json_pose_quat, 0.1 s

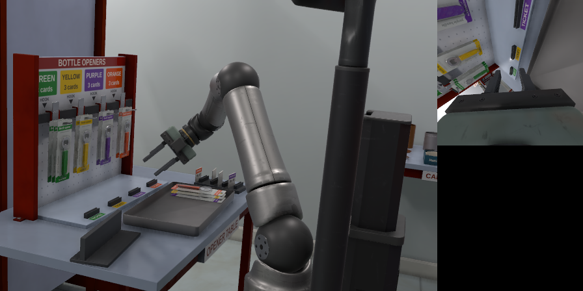R 516 -358 908, 61 46 -64, -67 -14 -73, 40. Base. Camera -153 1003 1279, 32 -93 -19, -94 -34 7
{"arm": {"position": [0.516, -0.358, 0.908], "rotation": [0.401, -0.744, 0.519, -0.129], "gripper": 0.040}, "base": [0.000, 0.000, 0.000]}

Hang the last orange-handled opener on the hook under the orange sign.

{"arm": {"position": [0.488, -0.408, 0.897], "rotation": [0.299, -0.868, 0.366, -0.153]}}
